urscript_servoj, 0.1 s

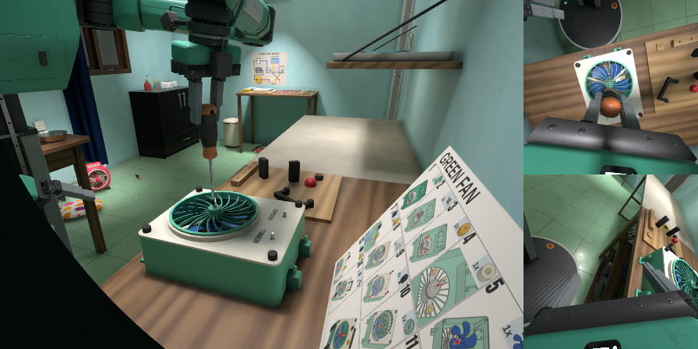R joints -21 6 -17 126 -126 91 -121, 268 -3 863, -13 81 -57, 60 52 61, 110. L joints 80 42 -81 110 93 -99 -120, 502 176 1057, -19 2 -98, 14 99 -1, 31. Torso joints 729. Base. Camera 894 -204 1153, -53 76 -37, 82 57 -1
servoj([-0.3595, 0.1016, -0.3000, 2.1968, -2.2041, 1.5933, -2.1128]) # right
rq_move(0) # right
servoj([1.3967, 0.7335, -1.4224, 1.9180, 1.6251, -1.7350, -2.0922]) # left
rq_move(183) # left
set_torso([0.729])
set_base([0.000, 0.000, 0.0000])

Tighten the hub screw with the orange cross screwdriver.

servoj([1.3920, 0.7617, -1.4153, 1.9254, 1.6447, -1.6818, -1.7850]) # left
rq_move(204) # left
set_base([0.000, 0.000, 0.0003])
